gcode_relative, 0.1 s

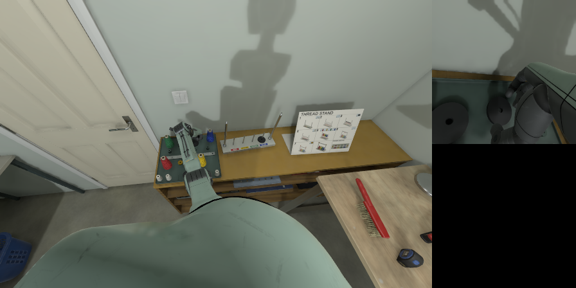R 615 434 26, -9 2 -100, 99 -12 -9, 40, tips 20 16 140, 20 96 141, 8 53 89, -13 48 80. Base. Head 24 54. Camera 97 30 865, 54 24 -81, 41 -91 0

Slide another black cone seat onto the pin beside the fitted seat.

G91 G1 X0.0 Y0.2 Z-3.6 A-0.2 B0.0 C-0.1 S39.2
